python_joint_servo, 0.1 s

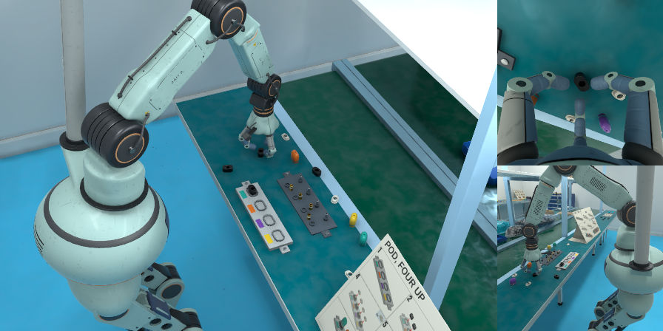R joints -21 44 104 -7 24 -68, 434 179 22, 0 0 -100, -8 100 0, 36, tips 0 -26 132, 22 13 133, -22 13 133. Torso joints 274. Base. Camera -189 -1161 1348, 29 67 -69, 92 -39 1
arm.servo_j([-0.365, 0.770, 1.818, -0.125, 0.426, -1.180])
arm.gripper.move(0.036)
arm.move_thumb(0.000, -0.026, 0.132)
arm.move_index(0.022, 0.013, 0.133)
arm.move_middle(-0.022, 0.013, 0.133)
torso.move(0.274)
base.move(0.000, 0.000, 0.000)

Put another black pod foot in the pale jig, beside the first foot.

arm.servo_j([-0.364, 0.789, 1.813, -0.129, 0.413, -1.171])
arm.move_index(0.023, 0.013, 0.133)
arm.move_middle(-0.023, 0.013, 0.133)
